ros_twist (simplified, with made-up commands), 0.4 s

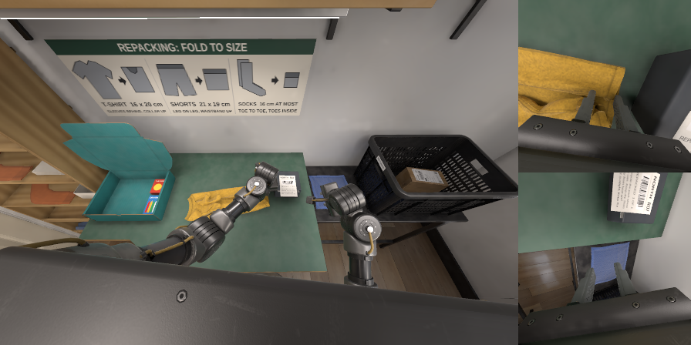R 466 -225 140, 47 -4 -88, 83 36 43, 35. L 529 30 25, 13 6 -99, 20 -98 -4, 33. Base. Head 6 54. Camera 122 8 768, 58 6 -81, 10 -99 0

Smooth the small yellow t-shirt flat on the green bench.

right_twist: {linear: {x: 0.000, y: 0.000, z: 0.000}, angular: {x: 0.00, y: 0.00, z: 0.00}}
right_gripper: {position: 0.035}
left_twist: {linear: {x: -0.002, y: 0.000, z: -0.018}, angular: {x: 0.00, y: 0.00, z: 0.00}}
left_gripper: {position: 0.033}
cmd_vel: {linear: {x: 0.000, y: 0.000}, angular: {z: 0.000}}
head: {pan: 0.00, tilt: 0.00}
